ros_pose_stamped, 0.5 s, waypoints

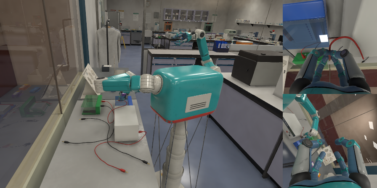R 338 -122 651, 13 97 -21, 95 -6 32, 39, tips 0 -27 123, 26 0 123, 0 26 123, -26 0 123. L 412 297 166, 12 29 -95, -91 -34 -22, 7, tips 0 7 121, 9 0 121, 0 -14 123, -13 0 123. Base. Camera -822 753 813, 81 -42 -41, -44 -90 5
right_pose: {position: {x: 0.3381, y: -0.1218, z: 0.6510}, orientation: {x: -0.494, y: -0.601, z: -0.535, w: 0.330}}
right_gripper: {position: 0.0393}
right_thumb: {thumb_x: 0.0000, thumb_y: -0.0266, thumb_z: 0.1229}
right_index: {index_x: 0.0261, index_y: 0.0000, index_z: 0.1231}
right_middle: {middle_x: 0.0000, middle_y: 0.0261, middle_z: 0.1231}
right_ring: {ring_x: -0.0261, ring_y: 0.0000, ring_z: 0.1231}
left_pose: {position: {x: 0.4118, y: 0.2967, z: 0.1660}, orientation: {x: -0.819, y: 0.552, z: 0.030, w: 0.155}}
left_gripper: {position: 0.0074}
left_thumb: {thumb_x: 0.0000, thumb_y: 0.0070, thumb_z: 0.1208}
left_index: {index_x: 0.0088, index_y: 0.0000, index_z: 0.1215}
left_middle: {middle_x: 0.0000, middle_y: -0.0138, middle_z: 0.1235}
left_ring: {ring_x: -0.0132, ring_y: 0.0000, ring_z: 0.1231}
base: {forward: 0.0000, left: 0.0000, turn_left: 0.000}

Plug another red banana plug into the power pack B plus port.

right_pose: {position: {x: 0.3381, y: -0.1222, z: 0.6509}, orientation: {x: -0.493, y: -0.601, z: -0.535, w: 0.330}}
right_gripper: {position: 0.0400}
right_thumb: {thumb_x: 0.0000, thumb_y: -0.0268, thumb_z: 0.1229}
right_index: {index_x: 0.0268, index_y: 0.0000, index_z: 0.1233}
right_middle: {middle_x: 0.0000, middle_y: 0.0268, middle_z: 0.1233}
right_ring: {ring_x: -0.0269, ring_y: 0.0000, ring_z: 0.1233}
left_pose: {position: {x: 0.3648, y: 0.1941, z: 0.1705}, orientation: {x: -0.820, y: 0.550, z: 0.030, w: 0.154}}
left_gripper: {position: 0.0000}
left_thumb: {thumb_x: 0.0000, thumb_y: -0.0047, thumb_z: 0.1133}
left_index: {index_x: -0.0114, index_y: 0.0000, index_z: 0.1080}
left_middle: {middle_x: 0.0000, middle_y: 0.0120, middle_z: 0.1071}
left_ring: {ring_x: 0.0118, ring_y: 0.0000, ring_z: 0.1070}
base: {forward: -0.0001, left: 0.0000, turn_left: 0.000}
